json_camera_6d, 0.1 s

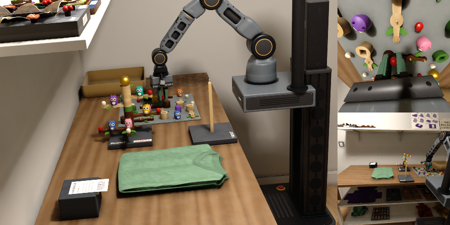R -28 -73 2257, 7 93 35, -96 16 -22, 16. Base. Camera 1594, -8 -94 -34
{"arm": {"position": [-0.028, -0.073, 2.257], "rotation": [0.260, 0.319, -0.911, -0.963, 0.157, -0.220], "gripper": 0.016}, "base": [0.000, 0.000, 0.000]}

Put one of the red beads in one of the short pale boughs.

{"arm": {"position": [-0.032, -0.055, 2.234], "rotation": [0.104, 0.332, -0.938, -0.992, 0.102, -0.074], "gripper": 0.009}, "base": [0.000, 0.000, 0.000]}
